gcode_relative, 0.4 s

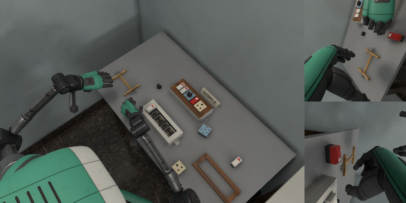R 534 98 82, 77 -3 -64, 4 100 1, 23, tips 15 20 125, 15 73 125, 6 43 74, -10 40 66, -21 39 59. L 516 263 183, 34 25 -91, -59 81 0, 96, tips 15 12 123, 21 -106 124, 4 -106 125, -13 -107 122, -28 -104 102. Base. Camera 71 -231 1169, 42 21 -88, 38 -92 -5

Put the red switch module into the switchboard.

T1 G91 G1 X-14.0 Y22.6 Z-9.1 A-0.2 B-0.1 C-15.7 S22.0
